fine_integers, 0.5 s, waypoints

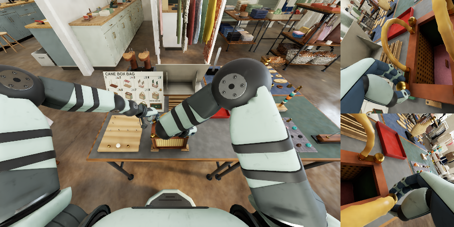R 424 -88 149, -1 -1 -100, 58 -82 0, 14, tips 12 27 104, 20 54 105, 5 53 104, -9 36 46. L 514 94 148, 0 0 -100, -71 70 0, 15, tips 13 -26 104, 20 -53 105, 6 -55 105, -8 -36 47. Base. Head 0 50. Camera 131 0 681, 64 0 -77, 0 -100 0
42448,-8831,14859,29888,9495,-111,1406,1171,2684,10382,2047,5422,10517,490,5278,10426,-850,3628,4646,51407,9368,14807,12089,-28975,21,1502,1261,-2604,10420,1989,-5253,10476,553,-5477,10521,-818,-3622,4708,0,0,0,-10,8789

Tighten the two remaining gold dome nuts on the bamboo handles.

42519,-8761,14829,24056,20122,-132,1901,1143,2501,10399,2023,5708,10509,481,5565,10463,-846,3568,4685,51397,9441,14858,22134,-22198,-99,1928,1257,-2304,10400,1944,-5516,10438,574,-5721,10520,-818,-3630,4710,5,7,1,14,8788
